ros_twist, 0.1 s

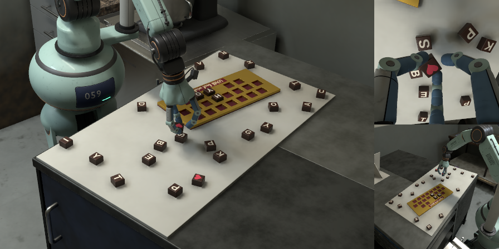R 570 51 1003, 8 15 -99, 99 -11 7, 25, tips 0 -22 147, 14 8 145, -19 12 147. Base. Camera 1744 -713 1962, -69 46 -56, 54 84 3

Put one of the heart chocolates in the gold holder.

twist: {linear: {x: -0.158, y: 0.235, z: -0.007}, angular: {x: 0.21, y: -0.01, z: 1.31}}
gripper: {position: 0.010}
thumb: {thumb_x: 0.000, thumb_y: 0.000, thumb_z: 0.000}
index: {index_x: 0.000, index_y: 0.000, index_z: 0.000}
middle: {middle_x: 0.000, middle_y: 0.000, middle_z: 0.000}
cmd_vel: {linear: {x: 0.000, y: 0.000}, angular: {z: 0.00}}
